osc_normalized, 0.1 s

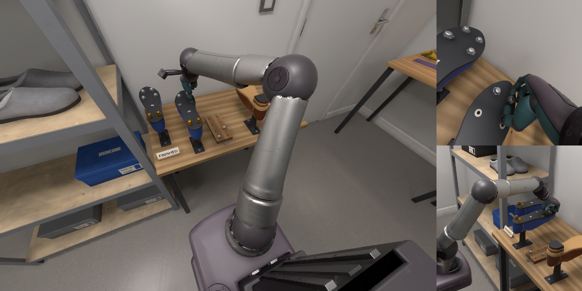R 656 -9 165, -2 -1 -100, 100 -5 -2, 13, tips 18 27 106, 18 66 107, 7 44 70, -10 41 62, -21 40 55. Base. Camera 10 123 626, 56 -25 -79, -40 -91 0

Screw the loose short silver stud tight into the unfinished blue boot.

[0.003, 0.003, 0.001, 0.002, -0.003, 0.295, 0.73, 0.000, 0.000, 0.000, 0.000, 0.000, 0.000, 0.000, 0.000, 0.000, 0.001, -0.002, 0.006, 0.000, 0.000, 0.000, 0.000, 0.000, 0.000]
